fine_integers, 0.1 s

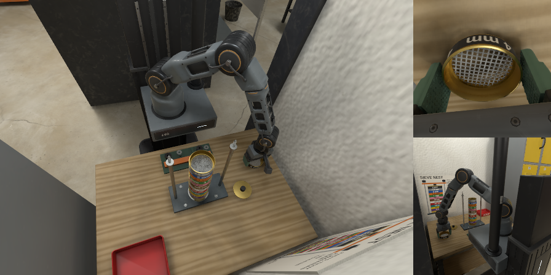R 379 318 31, 0 0 -100, -1 -100 0, 81. Base. Camera 689 -90 807, -52 25 -82, 33 94 8
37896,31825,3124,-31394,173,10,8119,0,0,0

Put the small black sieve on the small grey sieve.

37884,31825,5886,-31379,176,-1,7162,3,1,0
